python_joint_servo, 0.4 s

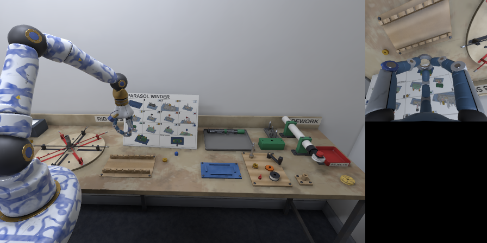R joints -10 38 -42 105 33 50 -91, 483 -171 160, 0 0 -100, 74 67 0, 25, tips 0 -22 145, 17 10 145, -18 10 144. Torso joints 590. Base. Camera -345 -481 681, 87 4 -49, 4 -100 -1
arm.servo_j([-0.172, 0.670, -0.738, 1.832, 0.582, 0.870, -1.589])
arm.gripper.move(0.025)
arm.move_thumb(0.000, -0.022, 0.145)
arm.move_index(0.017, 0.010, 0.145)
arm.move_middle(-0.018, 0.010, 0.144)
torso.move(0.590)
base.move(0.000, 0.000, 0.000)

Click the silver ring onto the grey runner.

arm.servo_j([-0.456, 0.626, -0.715, 1.895, 0.554, 0.829, -1.385])
arm.gripper.move(0.011)
arm.move_thumb(0.000, -0.011, 0.140)
arm.move_index(0.002, 0.001, 0.136)
arm.move_middle(-0.004, 0.003, 0.137)
